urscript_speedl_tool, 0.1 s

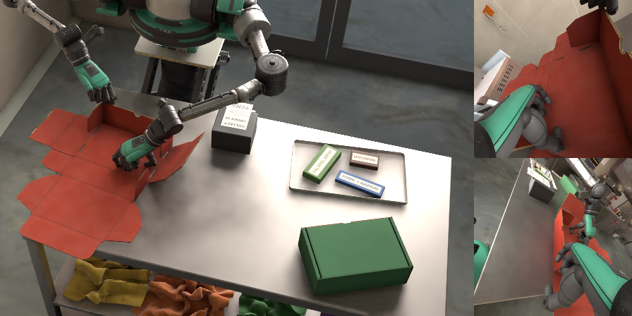R -342 1418 1547, 0 100 0, 75 0 -66, 34, tips 16 13 109, 15 80 111, 6 44 75, -10 40 66, -21 39 59. L -220 1472 1322, -1 100 -2, 99 1 12, 33, tips 16 -14 109, 15 -80 110, 6 -44 74, -10 -40 66, -22 -39 59. Base. Camera 1474, 4 73 68, 100 -5 0

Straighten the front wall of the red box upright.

speedl(in_tool([-0.044, 0.025, -0.001, 0.01, -0.05, 0.30]), a=5) # right
rq_move(164) # right
set_thumb([0.000, 0.000, 0.000]) # right
set_index([0.000, 0.000, 0.000]) # right
set_middle([0.000, 0.000, 0.000]) # right
set_ring([0.000, 0.000, 0.000]) # right
set_little([0.000, 0.000, 0.000]) # right
speedl(in_tool([0.000, 0.000, 0.000, 0.00, 0.00, 0.00]), a=5) # left
rq_move(157) # left
set_thumb([0.000, 0.000, 0.000]) # left
set_index([0.000, 0.000, 0.000]) # left
set_middle([0.000, 0.000, 0.000]) # left
set_ring([0.000, 0.000, 0.000]) # left
set_little([0.000, 0.000, 0.000]) # left
set_base([0.000, 0.000, 0.00])
